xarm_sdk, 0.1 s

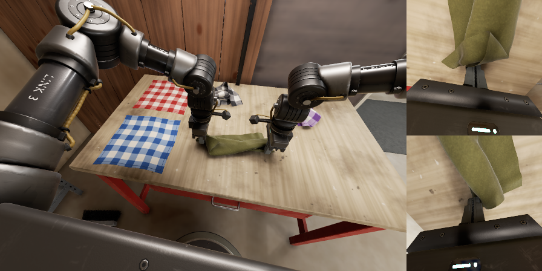R 499 -167 845, 0 0 -100, 100 1 0, 2. L 501 91 845, 0 0 -100, -100 -1 0, 2. Base. Camera 125 14 1338, 63 12 -77, 18 -98 0
right.set_servo_cartesian([498.8, -166.8, 845.5, 179.9, 0.2, 90.5])
right.set_gripper_position(14)
left.set_servo_cartesian([501.4, 90.8, 845.2, -179.9, 0.2, -89.6])
left.set_gripper_position(15)
base.move(0.0, 0.0, 0.0)

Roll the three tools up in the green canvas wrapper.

right.set_servo_cartesian([515.2, -166.8, 845.3, 179.9, 0.2, 90.5])
right.set_gripper_position(0)
left.set_servo_cartesian([517.8, 90.8, 845.0, -179.8, 0.2, -89.6])
left.set_gripper_position(0)
base.move(-0.1, 0.0, 0.0)
